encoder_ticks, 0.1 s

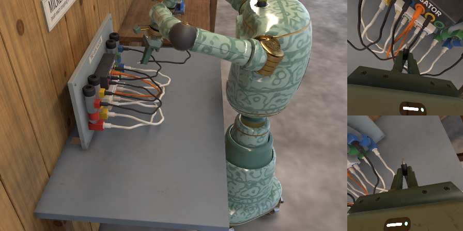R joints 108 49 -95 115 -137 109 -129, 496 -232 241, 33 -13 -93, -34 -94 0, 14. L joints 116 16 -105 94 -122 98 -112, 523 57 240, 33 12 -94, 34 -94 0, 14. Torso joints 352. Base. Camera 311 1322 983, 5 -77 -64, -100 -8 1
3279,2601,973,3354,492,3286,580,14,3367,2225,851,3121,658,3168,770,14,352,0,0,2048

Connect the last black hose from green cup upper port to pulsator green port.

3247,2516,988,3250,529,3196,464,0,3332,2185,859,3012,682,3086,600,0,352,0,0,2048
